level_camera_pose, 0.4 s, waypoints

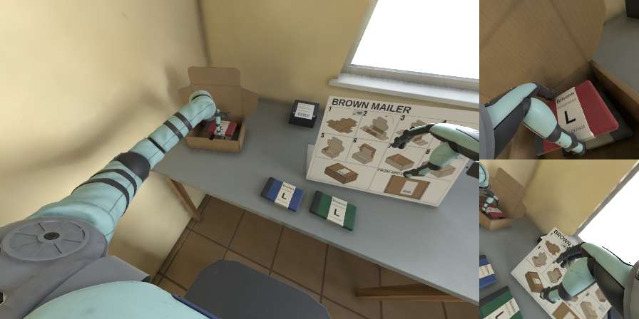R 315 274 215, -15 97 20, 14 -18 97, 53, tips 13 7 105, 17 72 105, 3 72 105. L -111 491 590, 9 100 0, 3 0 -100, 81, tips 13 10 103, 18 -88 105, 3 -90 105. Base. Head 21 44. Camera 569, -3 78 63, 100 4 0
R579569304485597520514482597053t500500500i500500500m500500500 L472623398509600500503500400081t500500500i500500500m500500500 B500500500 E500500

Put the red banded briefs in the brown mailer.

R579568304485597521514482597053t500499499 L472633398509600500504500400071t498487502i499511503m501508502 E501500
